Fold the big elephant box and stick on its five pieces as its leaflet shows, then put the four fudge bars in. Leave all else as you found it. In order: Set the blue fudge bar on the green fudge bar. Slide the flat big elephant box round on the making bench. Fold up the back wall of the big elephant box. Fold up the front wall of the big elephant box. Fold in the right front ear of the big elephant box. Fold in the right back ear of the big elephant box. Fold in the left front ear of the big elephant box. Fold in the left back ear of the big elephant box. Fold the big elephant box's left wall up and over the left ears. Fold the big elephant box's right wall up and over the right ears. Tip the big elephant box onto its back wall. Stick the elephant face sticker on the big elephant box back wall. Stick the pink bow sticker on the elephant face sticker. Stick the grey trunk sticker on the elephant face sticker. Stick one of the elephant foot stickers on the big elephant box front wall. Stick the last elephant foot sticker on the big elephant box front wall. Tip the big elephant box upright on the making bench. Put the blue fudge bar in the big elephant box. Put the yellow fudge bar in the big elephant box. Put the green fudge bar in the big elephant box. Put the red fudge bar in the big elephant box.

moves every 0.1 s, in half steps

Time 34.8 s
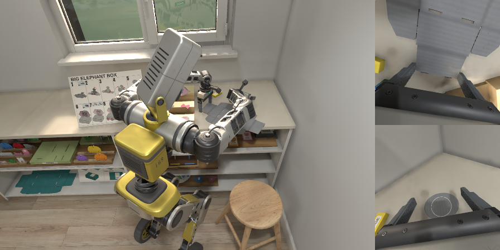C542 R577719556550551570581500442110e549665450 L512731544500600500441500419102e445660522

R505530510
R500512503
hold
hold
hold
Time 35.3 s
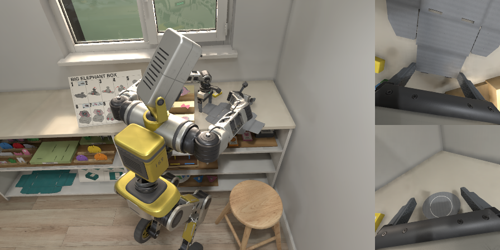C542 R577723557550550570581500442110e547669451 L512731544500600500441500419102e445660522

L500500500500500500510
hold
hold
hold
L501492499499498499500
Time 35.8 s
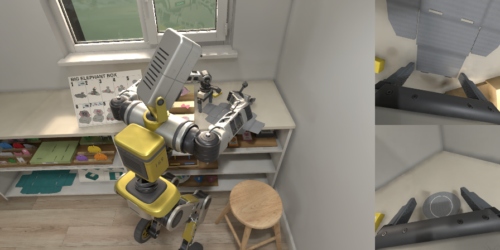C542 R577723557550550570581500442110e547669451 L512731544500600500441500419110e445660522

L505472494497496494500
L516464485492492482496
L531476472486484465500
L544492461480480454483
